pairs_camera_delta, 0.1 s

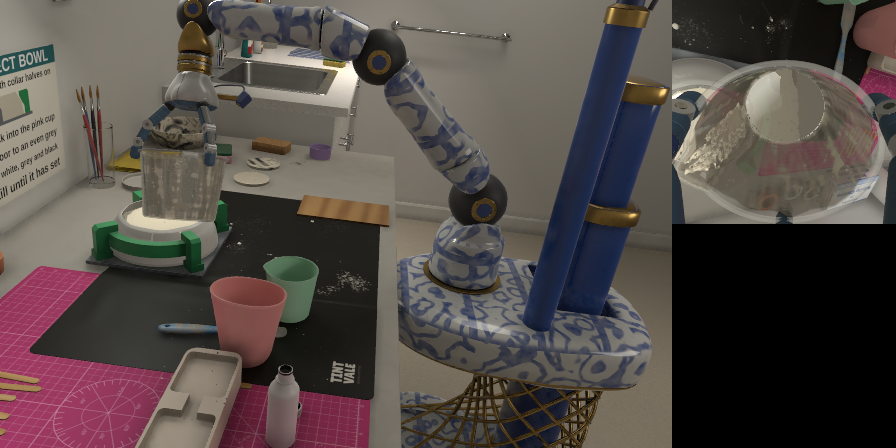R -261 -115 1003, -8 100 3, -31 0 -95, 142, tips 0 -78 147, 66 40 147, -76 44 142. Base. Camera 549, 10 -91 -41

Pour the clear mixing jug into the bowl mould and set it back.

position x=+46 y=+3 z=+4 rotation rx=+11.3 ry=-16.6 rz=-5.6 grip=-11 thumb thumb_x=-4 thumb_y=+35 thumb_z=+5 index index_x=-39 index_y=-25 index_z=+4 middle middle_x=+40 middle_y=-23 middle_z=+8 | base forward=+0 left=+0 turn_left=+0.0
